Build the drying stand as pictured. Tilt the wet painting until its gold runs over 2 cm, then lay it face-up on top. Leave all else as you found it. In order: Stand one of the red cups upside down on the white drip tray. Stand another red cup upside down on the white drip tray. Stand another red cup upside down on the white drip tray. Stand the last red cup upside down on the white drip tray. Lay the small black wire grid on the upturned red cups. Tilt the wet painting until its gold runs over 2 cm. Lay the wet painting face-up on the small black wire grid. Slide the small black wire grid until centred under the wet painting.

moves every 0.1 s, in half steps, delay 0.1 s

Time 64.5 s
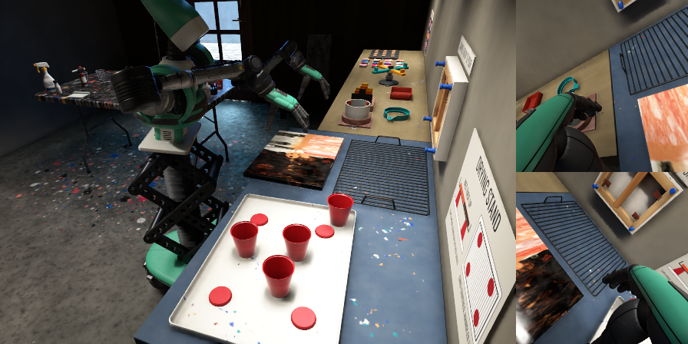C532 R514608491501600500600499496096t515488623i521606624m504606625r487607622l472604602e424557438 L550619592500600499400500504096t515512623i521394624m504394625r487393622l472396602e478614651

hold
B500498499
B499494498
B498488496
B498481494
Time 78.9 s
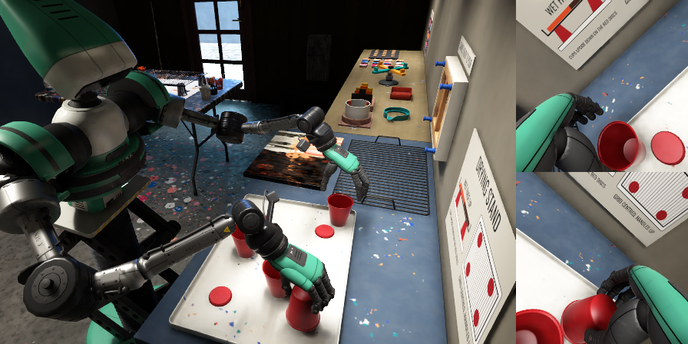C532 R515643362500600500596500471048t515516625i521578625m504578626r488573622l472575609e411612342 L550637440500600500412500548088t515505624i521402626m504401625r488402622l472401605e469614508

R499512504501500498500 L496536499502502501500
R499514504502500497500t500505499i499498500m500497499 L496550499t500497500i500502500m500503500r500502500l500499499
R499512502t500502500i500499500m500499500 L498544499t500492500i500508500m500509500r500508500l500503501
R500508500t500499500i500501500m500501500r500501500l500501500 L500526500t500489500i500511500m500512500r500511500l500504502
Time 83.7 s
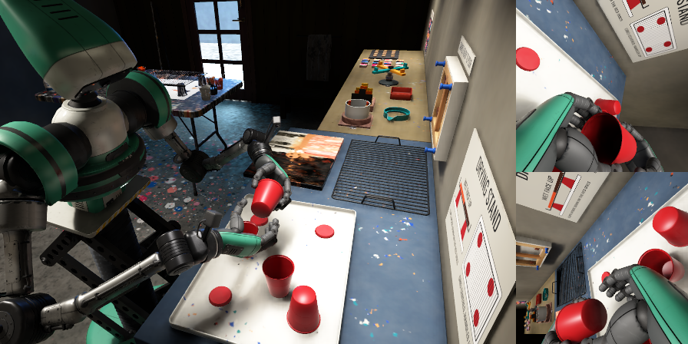C532 R492619398530500595579556475069t515505625i521588625m504588626r488588622l472591609e379637345 L498619417469500405422443525062t515492625i521414626m504415625r488420622l472418609e432651509

R509500534t500508500i500491500m500492500r500492500l500492500
R507498520t500511500i500488500m500488500r500488500l500488500
R503500510t500511500i500489500m500489500r500489500l500490500
Rt500509500i500495500m500494500r500495500 Lt500495500
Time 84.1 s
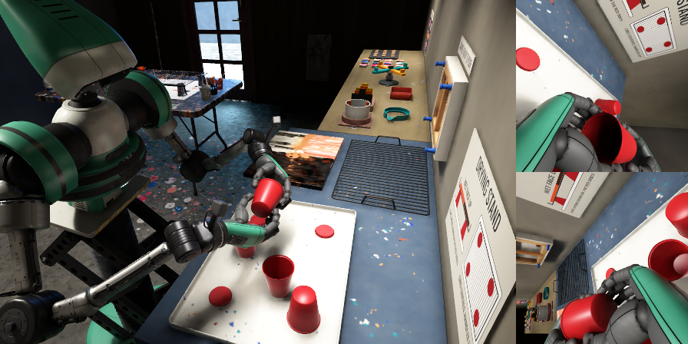C532 R494619404530500595579556475051t515513625i521579625m504578626r488579622l472580609e382638347 L498619417469500405422443525062t515492625i521415626m504415625r488420622l472418609e432651509

R500502500t500501500i500499500m500500499r500496500l500496500 L500502500t500499500i500501500m500501500
R500504500t500505499i500498500m500499499l500498500 L500504500t500501500i500499500m500499500r500499500l500499500
R500506500t500506499 L499506502t500502500i500498500m500498500r500498500l500498500
R498504499t500508499i500495499m500497499r500497500l500498500 L500504503t500502500i500497500m500497500r500497500l500497500
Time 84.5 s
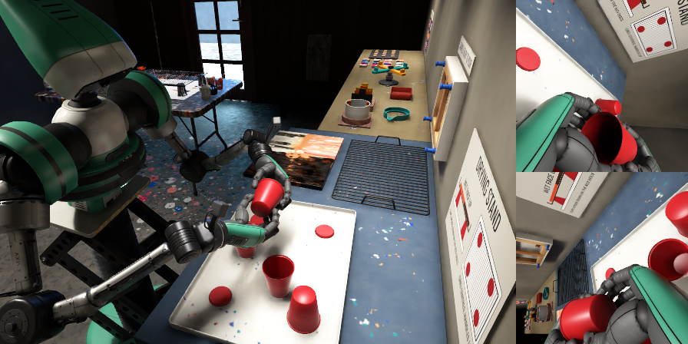C532 R494620404530500595579556475049t515513625i521578626m504577625r488573622l472575609e382638347 L498620417469500405422443525064t515493624i521414626m504415625r488420622l472417609e432651509

R498502499497500500500i499494499m500496499 L503502512t500503500i500497500m500497500r500497500l500497500
R495500496493498500500t501507499l500498500 L508500526t500506500i500494500m500493500r500492500l500493500
R490496490484494501500r500499500 L512500537t500510500i500490500m500489500r500485500l501488497
R483494482474492501500m500497500 L512498540i500492500r500486500l501491497
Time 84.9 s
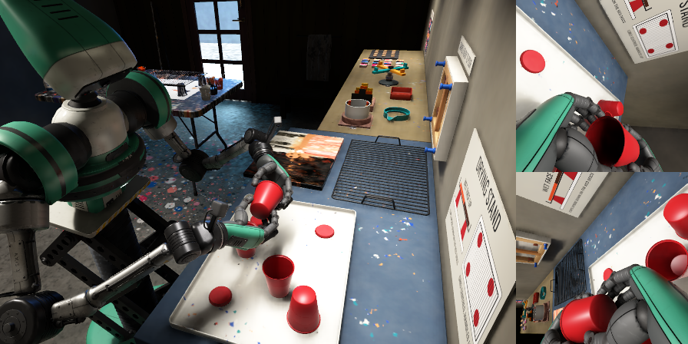C532 R494621404529503596579555474048t515514624i521577625m504577625r488571622l472573609e382638347 L499620421470500405422443525075t515498625i521408626m504409626r488413622l472410609e431651511

R475494476469490501500 L509500532l500494497
R469494471464490500500 L504500518
R466494466464490500500 L502500507
R464492465466488499500
